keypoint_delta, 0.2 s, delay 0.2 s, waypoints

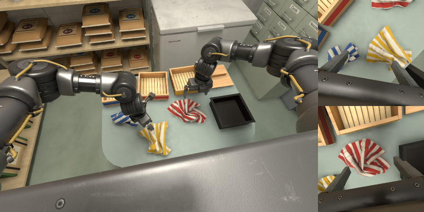R 201 671 452, 0 100 0, 98 0 18, 110. L -69 661 298, 12 98 16, 58 6 -81, 110. Camera 808, 0 87 49, 100 0 0

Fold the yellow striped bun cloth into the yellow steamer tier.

R500500500 L464513485471497462472511464
